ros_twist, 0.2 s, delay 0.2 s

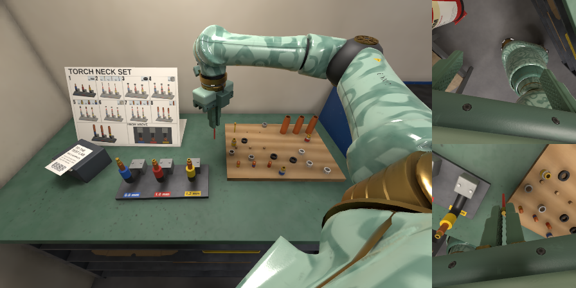R 494 -331 184, -1 -1 -100, 9 -100 1, 7. L 383 290 299, 0 0 -100, 0 -100 0, 110. Base. Head -40 44. Camera 155 -53 514, 55 -46 -69, -64 -77 0

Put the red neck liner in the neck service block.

right_twist: {linear: {x: 0.011, y: 0.228, z: 0.061}, angular: {x: 0.01, y: 0.03, z: 0.26}}
right_gripper: {position: 0.000}
left_twist: {linear: {x: 0.000, y: 0.000, z: 0.000}, angular: {x: 0.00, y: 0.00, z: 0.00}}
left_gripper: {position: 0.110}
cmd_vel: {linear: {x: 0.000, y: 0.000}, angular: {z: 0.00}}
head: {pan: 0.00, tilt: 0.00}
